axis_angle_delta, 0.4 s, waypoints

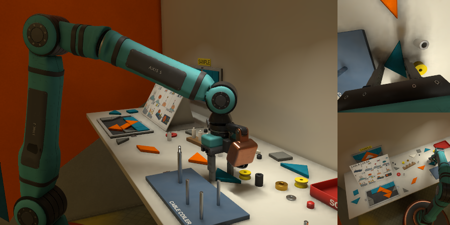R 417 -515 17, 0 0 -100, 97 -24 0, 54. Camera -245 -1051 389, 64 74 -22, 75 -66 -3

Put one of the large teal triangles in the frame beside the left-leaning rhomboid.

position: 0.0 0.0 -0.1; rotation: 0.98 -0.13 -0.13 0.5; gripper: 4.8
